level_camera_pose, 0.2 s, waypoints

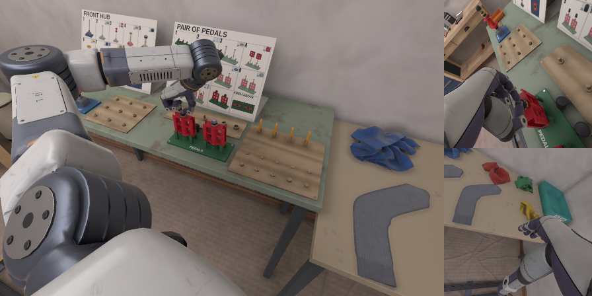R 574 280 -151, 0 100 0, 74 0 68, 96, tips 15 -12 123, 21 106 124, 4 106 125, -13 107 122, -28 104 102. L -127 419 562, 0 100 0, 89 0 -45, 1, tips 18 -34 106, 19 -58 108, 6 -44 71, -10 -40 63, -21 -39 57. Base. Head 47 46. Camera 534, 0 72 70, 100 0 0
R644570212500600500574500568096t500500500i500500500m500500500r500500500l500500500 L468605390500600500589500455001t500500500i500500500m500500500r500500500l500500500 B500500500 E500500

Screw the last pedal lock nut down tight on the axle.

R643570212500600500574500568096 L468605391500600500559499419000t505470476i507529475m500500498r500500498l500499498
